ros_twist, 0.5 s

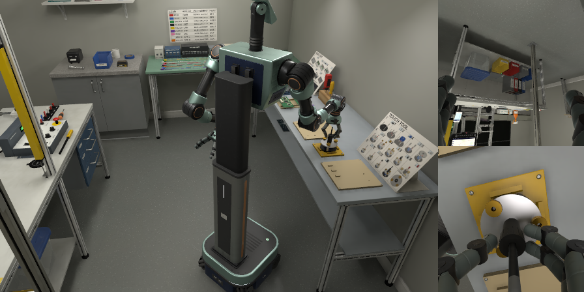R 547 -246 961, 1 -1 -100, 64 -77 1, 31, tips 0 -25 145, 12 23 146, -12 23 147. L -27 299 881, -76 10 -65, -14 -99 0, 126, tips 0 75 145, 12 -74 147, -12 -74 147. Base. Camera -1155 -889 1964, 61 58 -54, 68 -73 -1

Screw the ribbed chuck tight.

right_twist: {linear: {x: -0.001, y: -0.003, z: -0.001}, angular: {x: -0.03, y: 0.01, z: 2.12}}
right_gripper: {position: 0.031}
right_thumb: {thumb_x: 0.000, thumb_y: 0.000, thumb_z: 0.000}
right_index: {index_x: 0.000, index_y: 0.000, index_z: 0.000}
right_middle: {middle_x: 0.000, middle_y: 0.000, middle_z: 0.000}
left_twist: {linear: {x: 0.000, y: 0.000, z: 0.000}, angular: {x: 0.00, y: 0.00, z: 0.00}}
left_gripper: {position: 0.126}
left_thumb: {thumb_x: 0.000, thumb_y: 0.000, thumb_z: 0.000}
left_index: {index_x: 0.000, index_y: 0.000, index_z: 0.000}
left_middle: {middle_x: 0.000, middle_y: 0.000, middle_z: 0.000}
cmd_vel: {linear: {x: 0.000, y: 0.000}, angular: {z: 0.000}}
